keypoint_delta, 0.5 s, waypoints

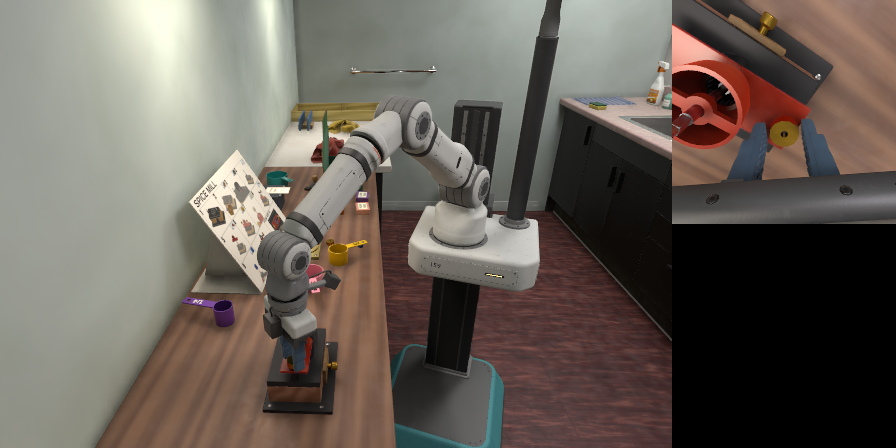R -93 590 619, 0 100 0, 57 0 -82, 31. Base. Camera 704, -1 45 89, 100 2 0

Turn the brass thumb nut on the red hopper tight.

R501500500478500447520500554 B500500500
